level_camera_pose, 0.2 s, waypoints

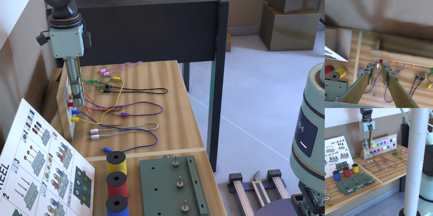R -275 621 1001, 0 100 0, -13 0 99, 22. Base. Camera 766, -1 56 83, 100 2 0
R431655500500600500487500599022 B500500500

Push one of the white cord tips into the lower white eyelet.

R444665495500600500479500598022
